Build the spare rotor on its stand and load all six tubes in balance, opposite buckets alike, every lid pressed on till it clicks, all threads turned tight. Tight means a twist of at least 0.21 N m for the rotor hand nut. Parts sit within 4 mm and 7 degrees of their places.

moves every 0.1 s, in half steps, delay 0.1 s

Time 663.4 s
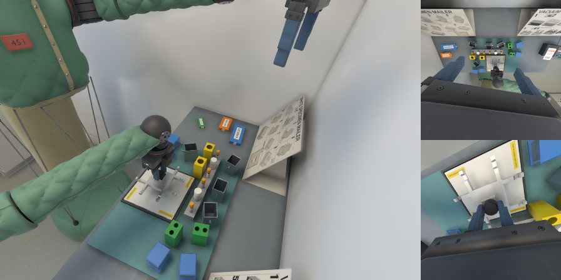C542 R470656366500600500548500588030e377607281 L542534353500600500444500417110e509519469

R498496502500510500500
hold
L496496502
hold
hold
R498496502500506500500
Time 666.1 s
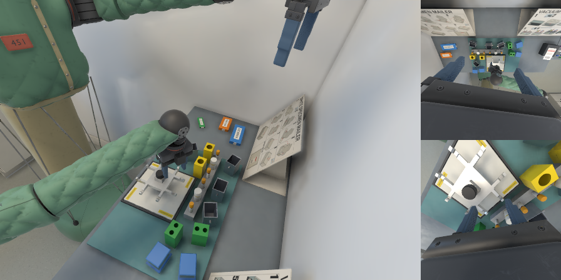C542 R486649365499600500583501555062e387607289 L542534353500600500445500417110e509519469

R615496494498580498500
R615496494498580500500
R609498491498576498500
R593514492500564498500
R569526494500548498500
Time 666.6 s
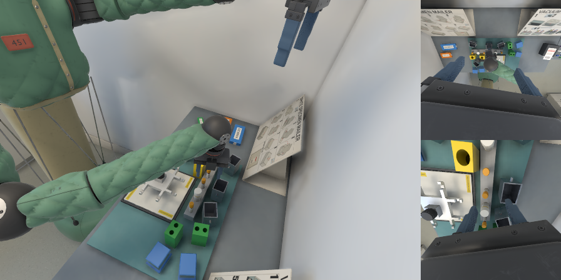C542 R519650364499600500598501483062e407608309 L542534353500600500444500417110e509519469

R539534495498528498500
R518530498498514498500
R504518498
hold
hold
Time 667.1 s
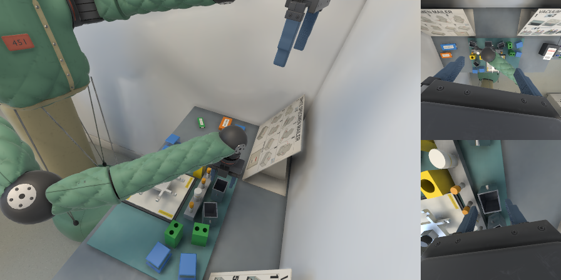C542 R527657363499600500594500465062e410610314 L542534353500600500444500417110e509518469

hold
hold
R496508500500502500500
R494516499
R492518499
R496512500
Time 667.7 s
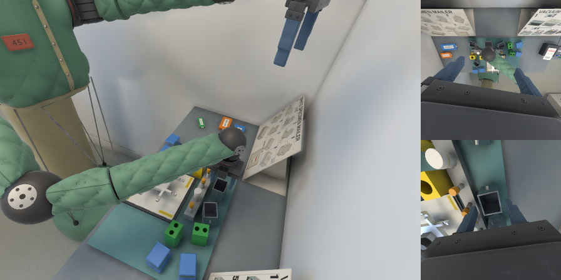C542 R526660363499600500593501464062e409611314 L542534353500600500445500417110e509519469

R498518500
R498522500
R496516500
hold
hold
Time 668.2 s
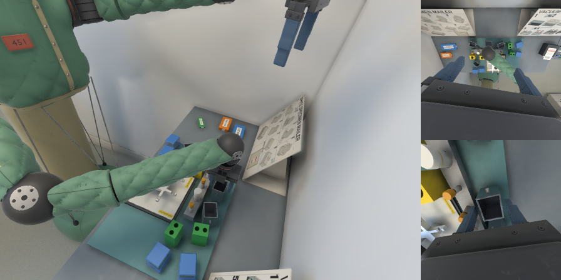C542 R526664363499600500593500464062e409613315 L542534353500600500445500417110e509519469

hold
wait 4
R496496498500502498478
hold
R496496500500500500500
R498496502
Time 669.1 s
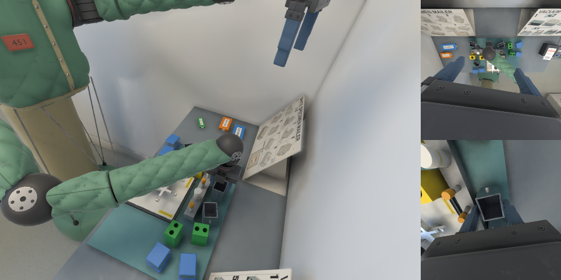C542 R526664363500600500593500464045e408613314 L542534353500600500445500417110e509519469

hold
hold
R498490500500500500493
R498476500
R498450500
R496420500500500498504
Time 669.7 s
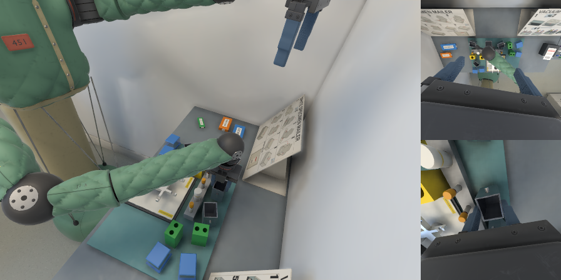C542 R526662363499600500593500464045e409611314 L542534353500600500445500417110e509519469

R494404499
R488406499e516472499
R474422500
R450454498
R422478493
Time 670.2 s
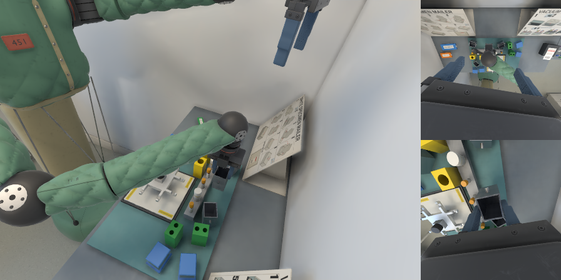C542 R523642363500600500593500464045e408606308 L542533353500600500444500417110e509518469

R398492491
R382496492
R378498492500498502500e431510440
R388498493e439488437
R412498495e452490452
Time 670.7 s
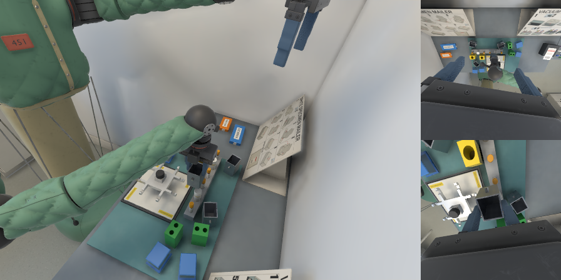C542 R497640361501600499594499465045e390609292 L542533353500600500445500417110e509519469

R440506497e466506475
R466516499e479514492
R486518499
hold
hold
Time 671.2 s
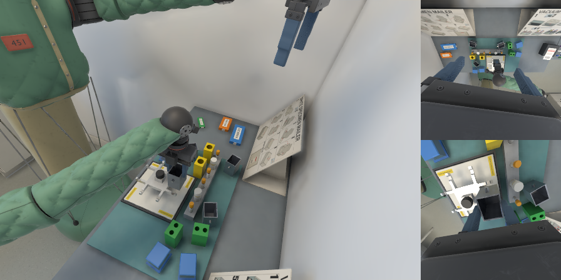C542 R486644360500600499594500465045e385611289 L542534353500600500445500417110e509519469

hold
R496506502500498500500
R496518502
R498524500
R498524500
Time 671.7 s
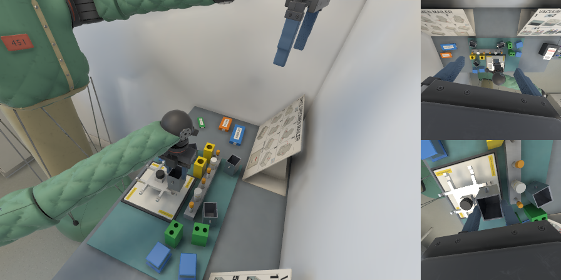C542 R486647360499600500594500465045e384612289 L542533353500600500444500417110e509519469

R498530500
R498540500
R498546500
R496546500
R496536500500498498500
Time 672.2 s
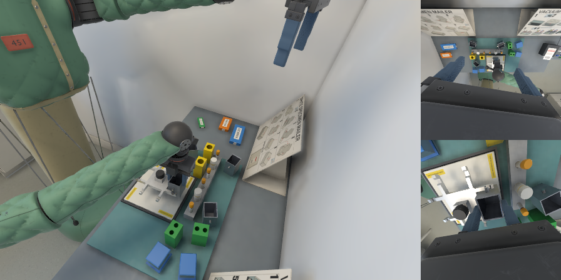C542 R486657360499600499594500465045e382616290 L542534353500600500444500417110e509519469

R498524500
R498510500
hold
hold
R498496500500500500500
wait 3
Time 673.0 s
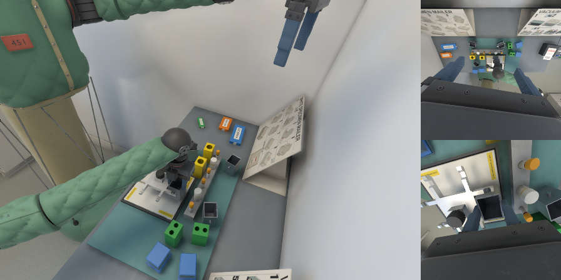C542 R486661360500600500594499466045e381618291 L542534353500600500445500417110e509519469

R496496500500500500517
hold
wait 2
R498494500
R498482500
R498472500
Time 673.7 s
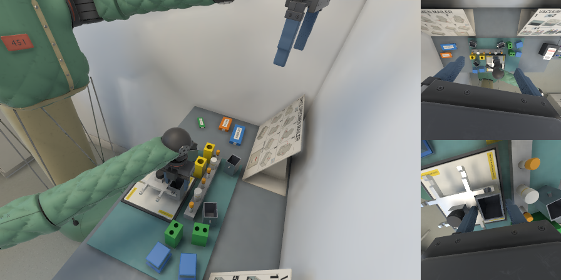C542 R486661360500600500594500466062e381618291 L542533353500600500445500417110e509519469

R504464494500498500500
R517468485500492500500
R537478471500486500500
R556492457500480502500
R571498446500474502500
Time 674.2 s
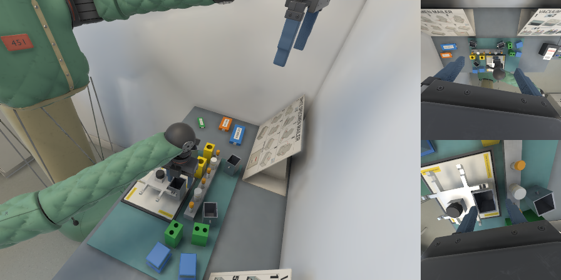C542 R492655356500600500596500473062e386612290 L542533353500600500445500417110e509519469

R579496440500470500500
R581496439500470498500
R575496442500472498500
R560496451500478498500
R543500465500484498500
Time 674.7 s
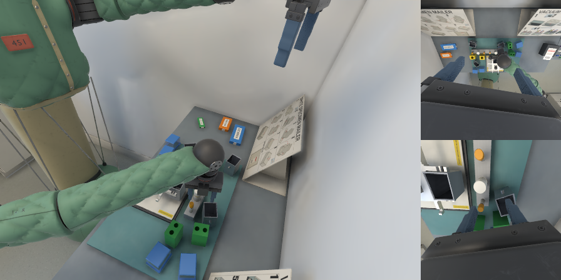C542 R510655343499600500600501495062e394605293 L542534353500600500445500417110e509519469

R522510480500490500500
R509514491
hold
R498500500
hold
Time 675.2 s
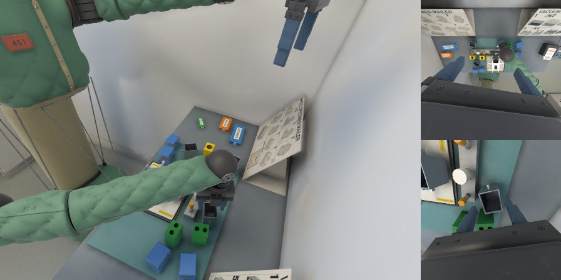C542 R517657337499600500600501503062e397603295 L542534353500600500444500417110e509519469

hold
R498512500
R498526500
R498534500
R498530500
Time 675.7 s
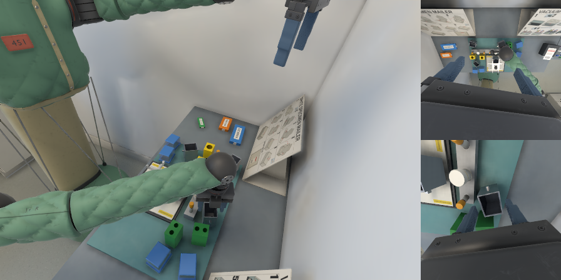C542 R517662338499600500600501503062e397605296 L542534353500600500445500417110e509519469

R496516500
R496504500
hold
hold
R498496500500500498477
hold
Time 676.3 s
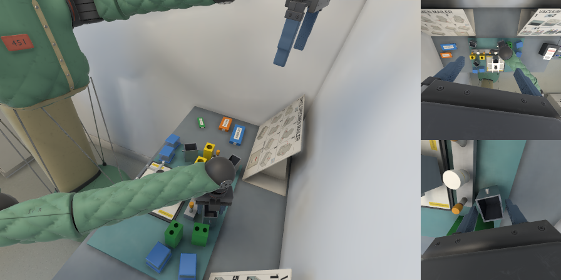C542 R517665338499600500600501503062e397606297 L542533353500600500445500417110e509519469

hold
hold
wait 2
R496494500500500500493
R496482500
R498464500500500500504
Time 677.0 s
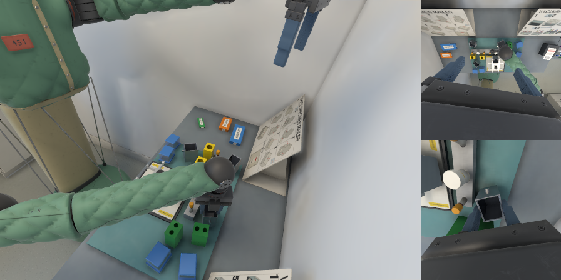C542 R517664338499600500600501503045e397607296 L542534353500600500445500417110e509519469

R496434502
R490410505
R471390516500504500500
R449390528500508500500
R418408543500514500500
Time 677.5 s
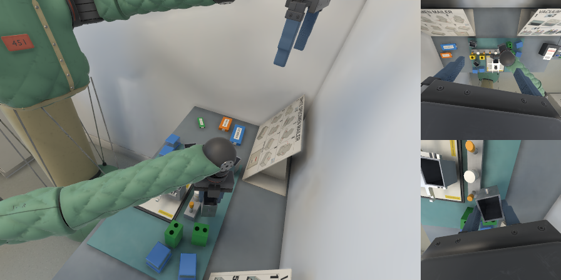C542 R512642341500600500600500501045e396599291 L542534353500600500444500417110e509519469

R397434554500518500500
R387464561500520502500e461490465
R380482566502520502500e459492466
R378494566502520502500e458510474
R380500566502520502500e459532487
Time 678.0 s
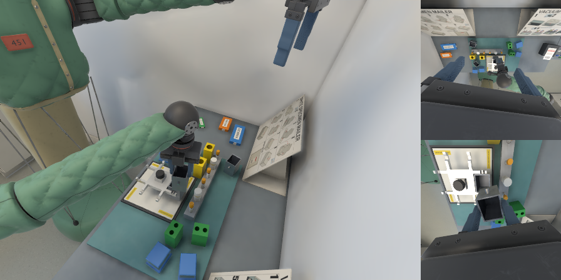C542 R487633354500600500599500486045e386597283 L542533353500600500445500417110e509519469

R378500568500522502500e461534489
R380500566500522500500
R397500556500518500500
R412506547502514502500
R441524533502510502500
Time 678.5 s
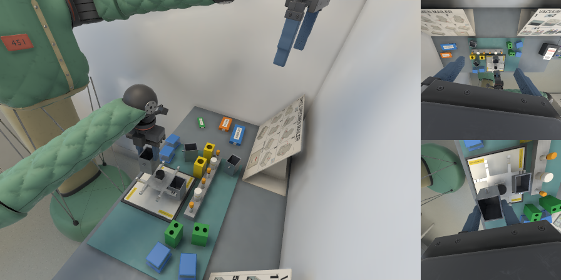C542 R457634370500600500595500468045e375605279 L542533353500600500445500417110e509519469

R468542519
R487546507
R494536501
R496518500
hold
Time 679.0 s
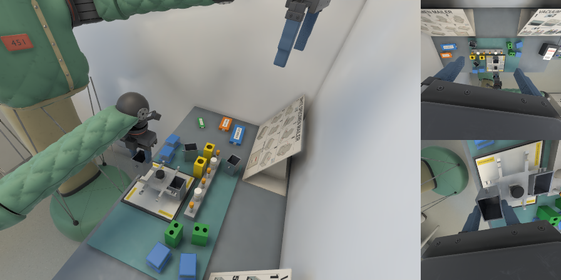C542 R453643372499600500594501466045e371611280 L542534353500600500445500417110e509519469

hold
R498496502
hold
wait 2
R500498502
hold
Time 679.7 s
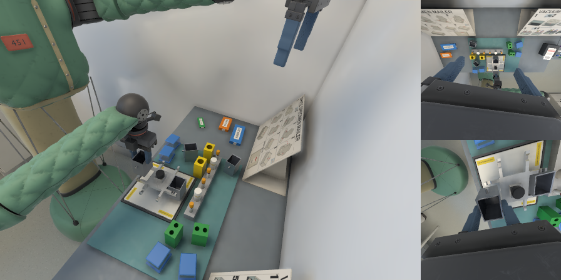C542 R453644372499600500594501466045e372611280 L542534353500600500445500417110e509519469

hold
hold
R496504498
R496510498500502500500
R496512498
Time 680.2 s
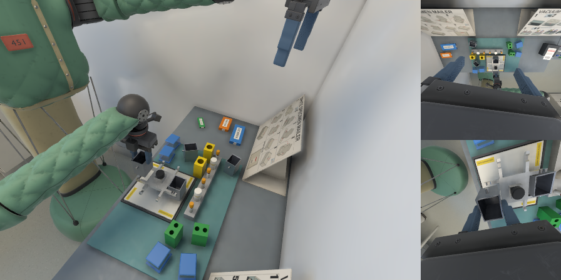C542 R453645372499600500594501465045e371612280 L542534353500600500445500417110e509519469

R498508500
R498512500
R498518500
R496532500
R498540500
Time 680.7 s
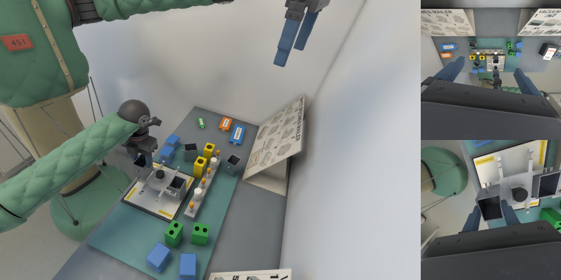C542 R453650372499600500594501465045e370614281 L542534353500600500445500417110e509519469

R498546500
R498544500
R496536502
R498522502
R498510500
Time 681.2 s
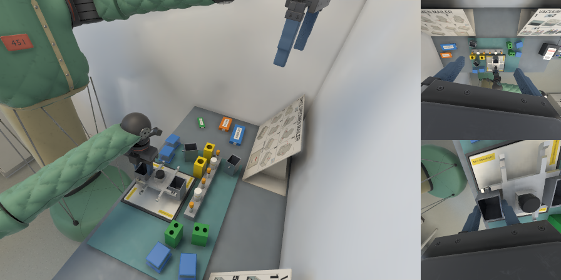C542 R453661372499600500594501465045e367618282 L542534353500600500445500417110e509519469

hold
hold
R498498500500500500527
hold
hold
hold
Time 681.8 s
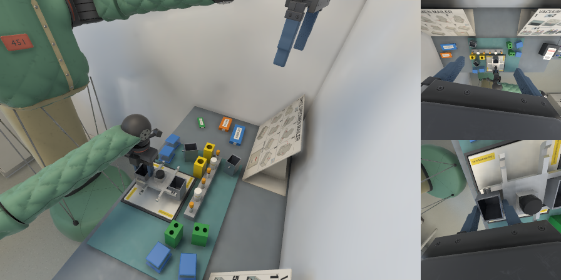C542 R453661372499600500594501465060e367619282 L542534353500600500445500417110e509519469

R498498502
hold
R498490502
R498478500e508486497
R498458500
